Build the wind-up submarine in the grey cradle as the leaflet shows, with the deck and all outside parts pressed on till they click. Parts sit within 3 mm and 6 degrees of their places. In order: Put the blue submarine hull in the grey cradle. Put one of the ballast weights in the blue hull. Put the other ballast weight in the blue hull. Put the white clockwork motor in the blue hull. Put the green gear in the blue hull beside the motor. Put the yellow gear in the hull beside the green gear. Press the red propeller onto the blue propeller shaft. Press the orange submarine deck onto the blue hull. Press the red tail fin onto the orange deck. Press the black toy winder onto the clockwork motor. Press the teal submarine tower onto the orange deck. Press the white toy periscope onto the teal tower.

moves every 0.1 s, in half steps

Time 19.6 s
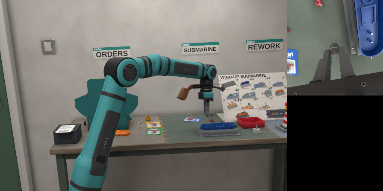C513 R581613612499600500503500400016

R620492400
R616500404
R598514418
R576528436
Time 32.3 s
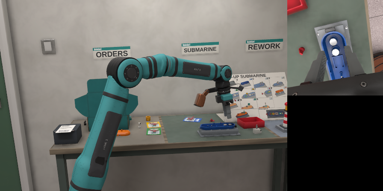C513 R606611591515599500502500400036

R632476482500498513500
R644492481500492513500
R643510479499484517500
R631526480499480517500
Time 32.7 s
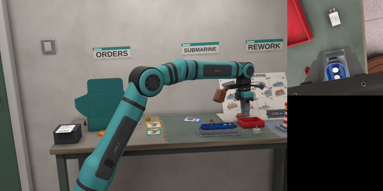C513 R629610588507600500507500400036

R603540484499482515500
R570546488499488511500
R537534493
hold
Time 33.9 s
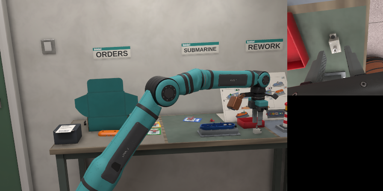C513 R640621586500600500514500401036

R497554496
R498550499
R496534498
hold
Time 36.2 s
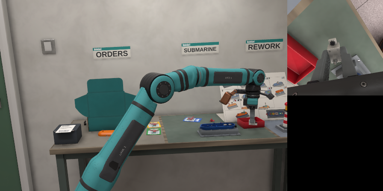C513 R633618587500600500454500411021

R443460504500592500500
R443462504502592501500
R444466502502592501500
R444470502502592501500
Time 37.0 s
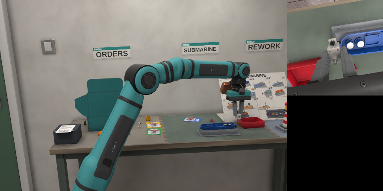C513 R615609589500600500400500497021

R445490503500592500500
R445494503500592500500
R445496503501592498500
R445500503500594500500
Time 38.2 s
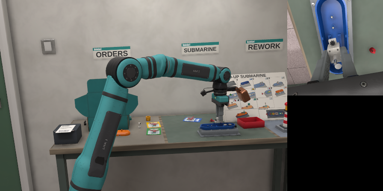C513 R593615591500600500491500600021

R491540500500524500500
R496530498
hold
hold
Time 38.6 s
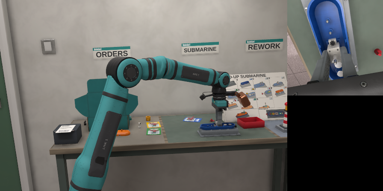C513 R592620592499600500498500600021

hold
R499500497
R499506497500502500500
R499514497
R499520497
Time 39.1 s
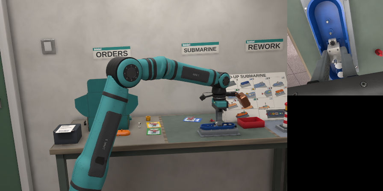C513 R592621591499600500498500600021

R499516497
hold
hold
hold
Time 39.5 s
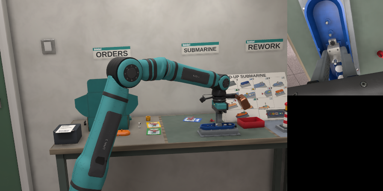C513 R592623591500600500498500600021

R499498497500500500510
R499498497500500500505
hold
hold
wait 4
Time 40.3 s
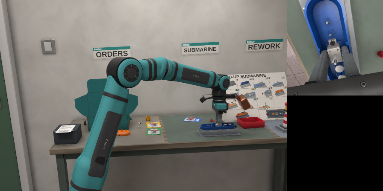C513 R592624591500600500498500600026

R498472499
R499446497
R499424497
R497414496
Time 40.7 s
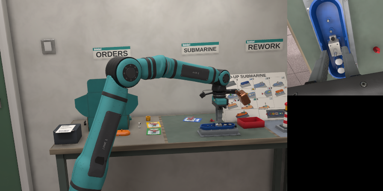C513 R592616591500600500498500600026

R494404499
R482394500500498500495
R456382499
R428376497
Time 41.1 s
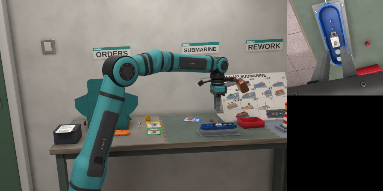C513 R589599592500600500498500600021

R400382493
R381392490
R366410488
R358422486501498498500
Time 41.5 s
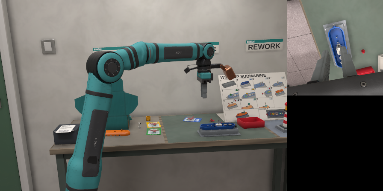C513 R570582591500600500498500600021

R353436484
R349444482499500497500
R347452481499500497500
R345456482
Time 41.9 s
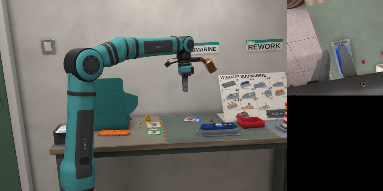C513 R548574589502600500497500600021

R344462480501500498500
R344466480501500498500
R342470479502500496500
R341472481
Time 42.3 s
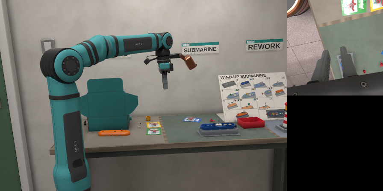C513 R523569586504600500497500600021

R341474481500500496500
R340478482
R341480485500500496500
R340482487500500496500
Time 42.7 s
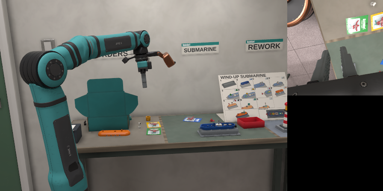C513 R497565583506600500497500600021

R340484493501500494500
R340486498501500494500
R341488505501500494500
R350490509501500494500
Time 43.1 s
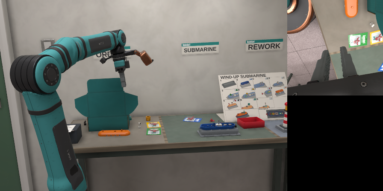C513 R468563583512599500497500600021

R390494508
hold
R479498501
hold
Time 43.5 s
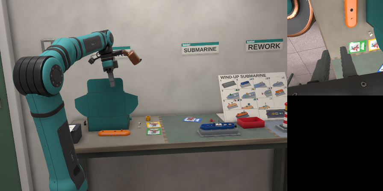C513 R458563584513599500497500600021

hold
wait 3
R501500498
hold
hold
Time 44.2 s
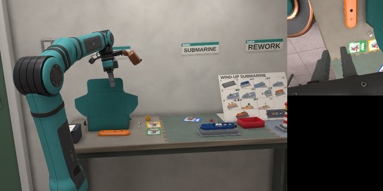C513 R458563584513599500497500600021

R455498507502500496500
R407498518502500492500
R368502531501500487500
R356504538500500487500
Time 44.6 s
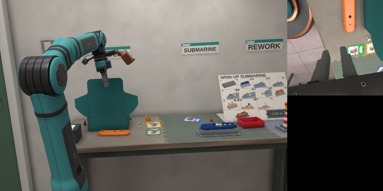C513 R447563587516599501497500600021

R357510550501500485500
R358512557501500485500
R364518569501500483500
R368522579500500480500
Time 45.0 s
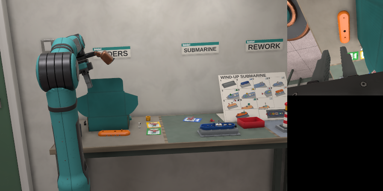C513 R427565594525597501498500600021

R375528592501500478500
R384532600499500478500
R397536611500500476500
R407540618500500476500
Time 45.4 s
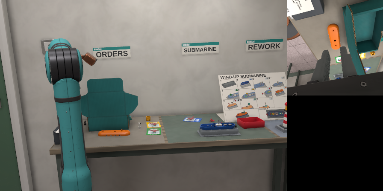C513 R407569609537593501498500600021

R420546624501500474500
R429550628501500474500
R440558629502500472500
R450566629502500472500
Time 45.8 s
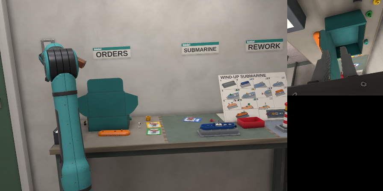C513 R392578632552586501498501600021

R466576628502500472500
R483586625502500472500
R508596614502498472500
R531606603501498474500
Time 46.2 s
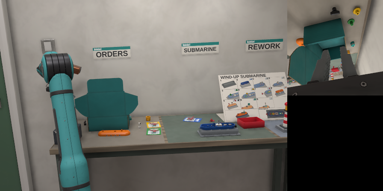C513 R388592653565576501498500600021

R559610585502498477500
R580614569502498481500
R594612549501498485500
R602604532501498487500
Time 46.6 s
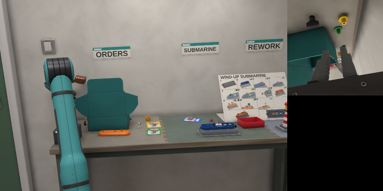C513 R399610666573568502497500600021

R593586517500498491500
R578566508501498494500
R550540501
hold
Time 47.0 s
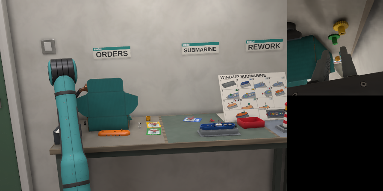C513 R413623669576565502496500600021

hold
hold
R513508500
R529518500
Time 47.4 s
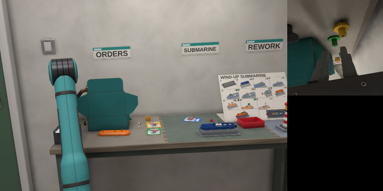C513 R414624669576564503496500600021

R544532501
R547534500
R536526499
hold
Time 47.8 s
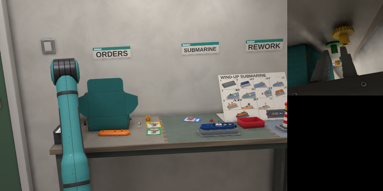C513 R421630669576564503496501600021

hold
hold
hold
R501498498501500498479
hold
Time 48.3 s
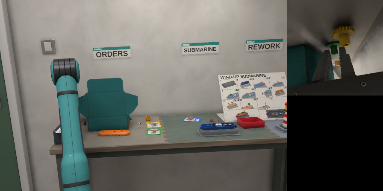C513 R422630669577564503496500600011

hold
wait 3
R490492498
R479480497
R460460492
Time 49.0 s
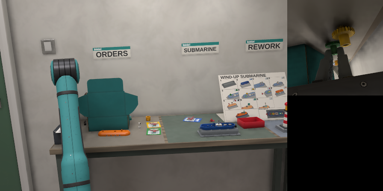C513 R420629669577564503496500600011

R441438485
R421414476
R405396467
R401382458
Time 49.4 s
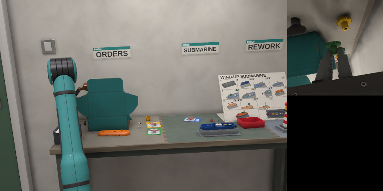C513 R409618666577564503496500600011

R402376450
R410374442
R419374433499502502500
R436374419
